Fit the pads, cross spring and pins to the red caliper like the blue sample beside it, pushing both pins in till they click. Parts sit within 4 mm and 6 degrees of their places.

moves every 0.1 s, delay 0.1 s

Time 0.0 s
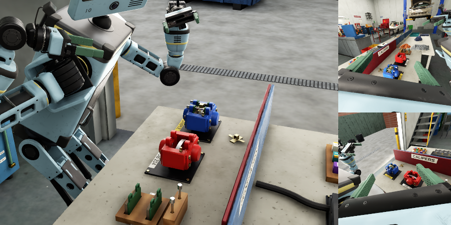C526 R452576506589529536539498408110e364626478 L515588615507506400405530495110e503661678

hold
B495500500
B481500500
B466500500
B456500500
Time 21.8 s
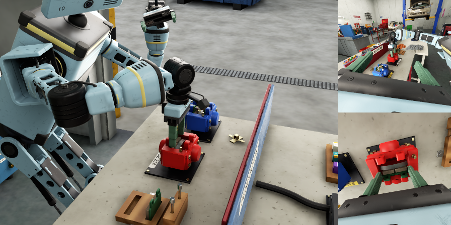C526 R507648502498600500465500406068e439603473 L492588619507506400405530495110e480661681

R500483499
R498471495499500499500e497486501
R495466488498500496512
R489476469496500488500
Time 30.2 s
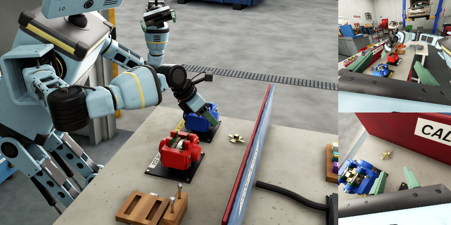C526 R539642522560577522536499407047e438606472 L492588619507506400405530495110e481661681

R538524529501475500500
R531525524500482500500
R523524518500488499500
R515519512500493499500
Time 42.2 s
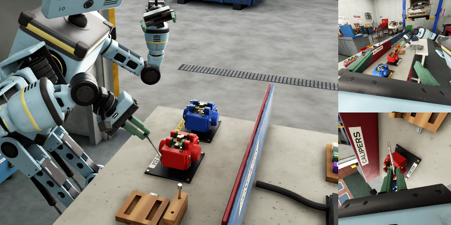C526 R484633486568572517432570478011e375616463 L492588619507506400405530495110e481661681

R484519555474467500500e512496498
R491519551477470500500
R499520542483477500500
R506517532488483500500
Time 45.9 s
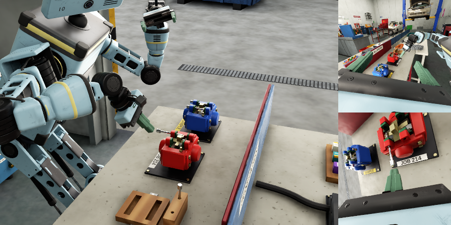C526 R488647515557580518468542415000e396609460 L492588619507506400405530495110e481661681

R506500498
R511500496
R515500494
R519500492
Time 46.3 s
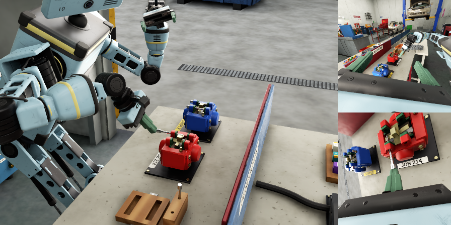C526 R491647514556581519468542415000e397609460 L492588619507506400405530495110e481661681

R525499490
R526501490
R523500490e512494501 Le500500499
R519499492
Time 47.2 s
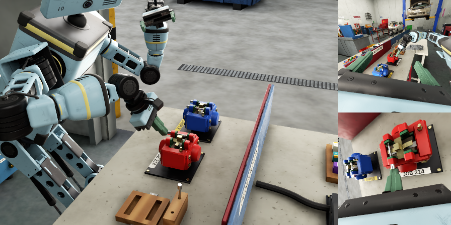C526 R499647511554582520468542415000e404607461 L492588619507506400405531495110e481661681

R502498498
R495493500
R492478500501503499500
R492462496504507499536
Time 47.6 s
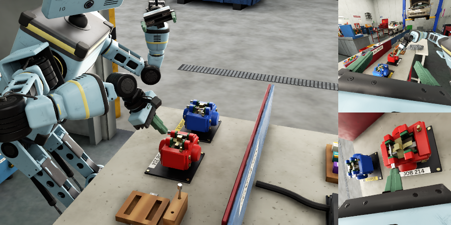C526 R498645511556581519467542416000e403607461 L493588619507506400405530495110e481661681

R495468481514520500500
R498484465525533501500
R500494456531538501500
R500498454533538500500
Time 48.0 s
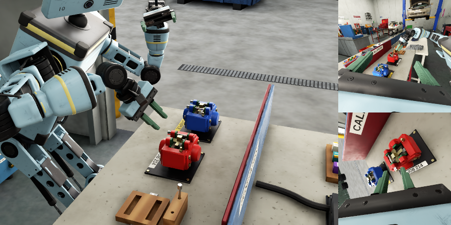C526 R496633501563576518441561447036e395608460 L492588619507506400405530495110e481661681

R500498456533537499500
R499498457534536500500
R499498456536535500500e479511504
R500499455537534499500e482511504
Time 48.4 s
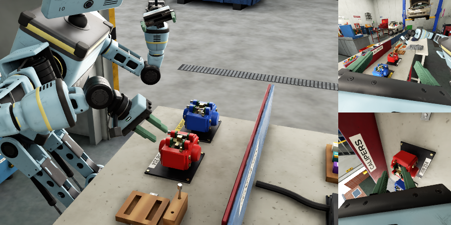C526 R495632481573566517432570521036e382612461 L492588619507506400405530495110e481661681

R500499455537533498500e484508504
R501500455538532497500e488505504
R504508455538529497500e493504502
R507514456536526497500e498503501
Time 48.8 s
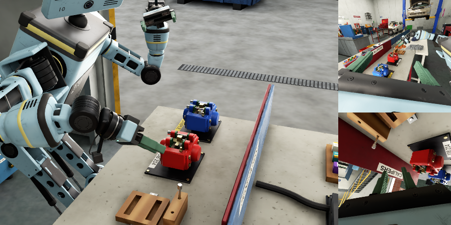C526 R495633461583554513461540583036e375616463 L492588619507506400405530495110e481661681

R508520463529521498500
R509520472520515498500
R508517482512509499500
R505511489507505499500
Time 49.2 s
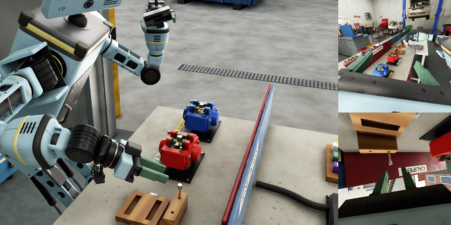C526 R499641446588546508489504599036e377616463 L492588619507506400405530495110e481661681

R502505495
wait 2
R500500500500500500500
R500500500
R502501500500500500490
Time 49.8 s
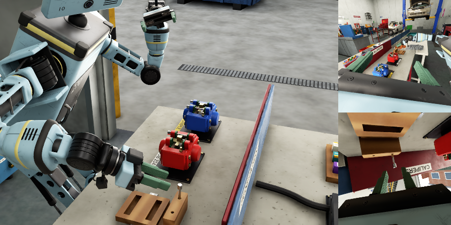C526 R500643444589545508491500600036e378616462 L492588619507506400405530495110e481661681

R507504501
R512507502500500501500
R516509502501500501500
R515509501
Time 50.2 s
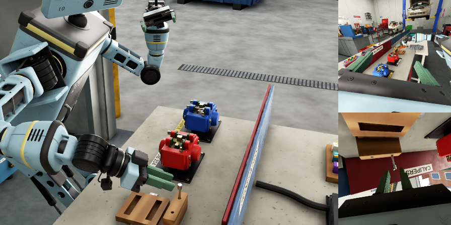C526 R504645444589546508491499600026e381615462 L492588619507506400405530495110e481661681

R511506500
R506503500
hold
hold
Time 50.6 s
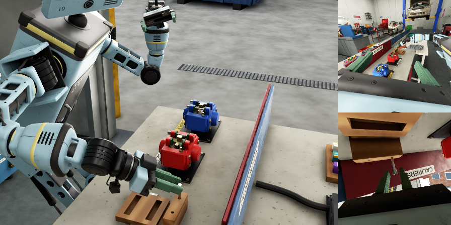C526 R508647444588546508491499600026e386613461 L492588619507506400405530495110e481661681

hold
R500500500500500500474
hold
hold
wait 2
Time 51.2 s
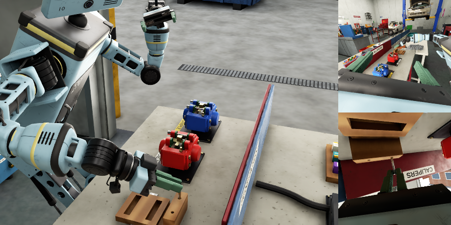C526 R508647444588546508491499600011e386613461 L492588619507506400405530495110e481661681

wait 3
R500491500
R500480500
R500467500499499500500
R499458502495497501500
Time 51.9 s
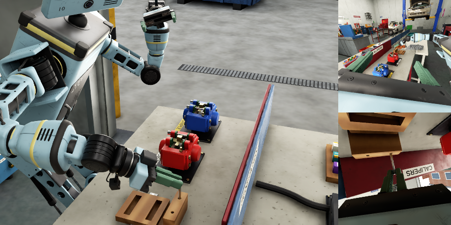C526 R508643444588546508491499600011e386613461 L492588619507506400405530495110e481661681

R496462508480488502500
R491473516466477503500
R482488527461471503500
R475501536460469503500e485507503
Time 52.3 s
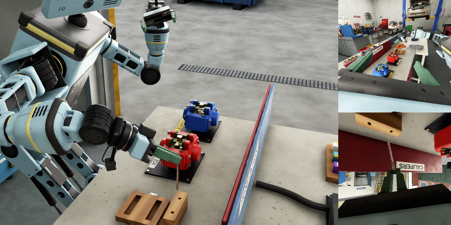C526 R506628448585551511472526593011e386612461 L492588619507506400405530495110e481661681

R471509541461468502500e482510504
R470512544462467502500e482510504
R469513546463466502500e483509504
R469514545464464501500e484508504
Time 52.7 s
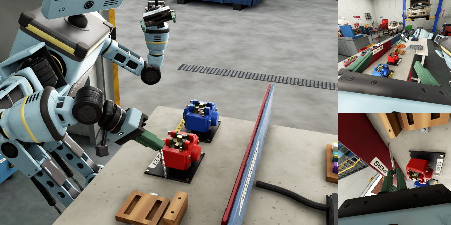C526 R494630466576563515437567539011e378615462 L492588619507506400405530495110e481661681

R468514545465462501500e485506504
R469514545467462501500e488506503
R474515546469463500500e494503502
R481517546472464500500e502499499
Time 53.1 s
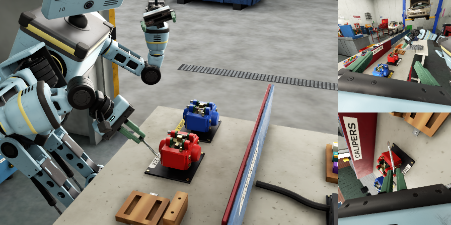C526 R480636486566573517435567463011e372618464 L492588619507506400405530495110e481661681

R493518540478471500500
R502519533485479500500
R506513523492487500500
R505508514496493500500
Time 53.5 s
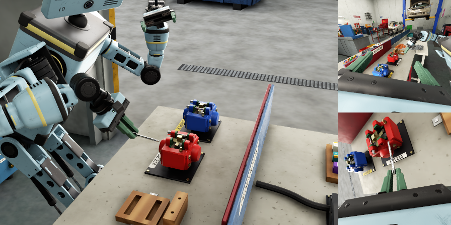C526 R476644503558580518462546420011e376616463 L492588619507506400405530495110e481661681

R502504506498497500500
hold
R500500500
hold
R501500500
